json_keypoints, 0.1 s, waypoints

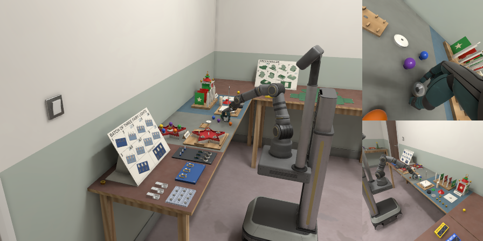R 485 -259 793, 0 0 -100, 88 -48 0, 24, tips 12 14 104, 12 65 105, 6 36 62. Base. Camera 26 1868 1640, 34 -87 -37, -93 -36 -1
{"arm": {"points": [484.3, -259.6, 913.1, 465.5, -248.7, 793.1, 504.1, -269.7, 793.2], "thumb": [12.0, 14.0, 104.3], "index": [12.2, 64.7, 105.3], "middle": [5.7, 36.4, 61.9]}, "base": [0.0, 0.0, 0.000]}

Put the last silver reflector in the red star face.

{"arm": {"points": [484.0, -259.8, 913.0, 469.2, -251.1, 792.9, 499.9, -267.9, 793.0], "thumb": [13.1, 20.0, 104.3], "index": [12.7, 58.3, 105.3], "middle": [5.7, 36.4, 62.0]}, "base": [0.0, 0.1, 0.000]}
